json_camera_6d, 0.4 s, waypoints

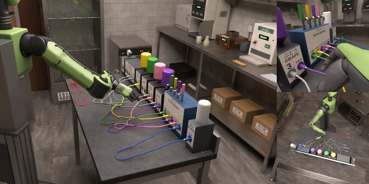R -14 40 1621, 58 57 58, 57 21 -79, 18, tips 15 24 124, 15 70 125, 7 44 74, -10 40 66. Base. Camera 845, 4 -90 -42
{"arm": {"position": [-0.014, 0.040, 1.621], "rotation": [0.578, -0.790, 0.203, 0.572, 0.215, -0.792], "gripper": 0.018, "thumb": [0.015, 0.024, 0.124], "index": [0.015, 0.070, 0.125], "middle": [0.007, 0.044, 0.074], "ring": [-0.010, 0.040, 0.066]}, "base": [0.000, 0.000, 0.000]}

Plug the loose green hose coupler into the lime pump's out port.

{"arm": {"position": [-0.015, 0.040, 1.620], "rotation": [0.579, -0.790, 0.204, 0.571, 0.214, -0.792], "gripper": 0.018, "thumb": [0.015, 0.024, 0.124], "index": [0.015, 0.070, 0.125], "middle": [0.007, 0.043, 0.073], "ring": [-0.010, 0.040, 0.066]}, "base": [0.040, 0.004, 0.189]}
